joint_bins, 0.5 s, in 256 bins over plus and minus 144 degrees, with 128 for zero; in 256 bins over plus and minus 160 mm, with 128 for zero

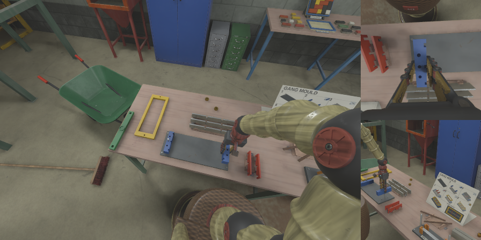R joints -7 -6 36 121 0 30 3, 390 47 104, -1 0 -100, -7 100 0, 30. Torso joints 255. Base. Camera 42 213 872, 51 16 -85, 30 -95 0

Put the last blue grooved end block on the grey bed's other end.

128 129 129 128 128 127 128 35 128 128 128 128
